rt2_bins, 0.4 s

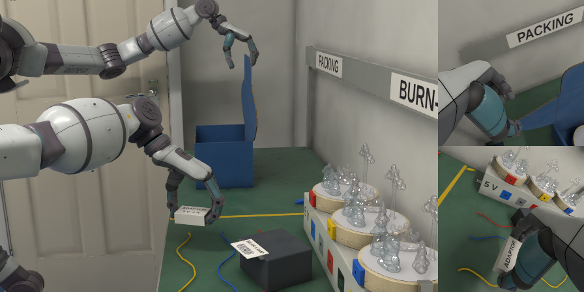R 670 -300 98, 0 0 -100, 95 -32 0, 70, tips 21 12 153, 30 102 155, 6 102 154. L 849 500 367, 1 -26 -97, -100 0 -1, 46, tips 21 -25 153, 29 -91 154, 6 -91 154. Base. Camera 699 -1382 538, 3 97 -25, 100 -4 -2

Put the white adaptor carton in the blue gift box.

0 137 193 144 128 127 131 137 128 128 128 128 128 128 128 128 128 128 128 128 128 128 128 156 128 128 128 128 128 128 128 128 128 128 128 128
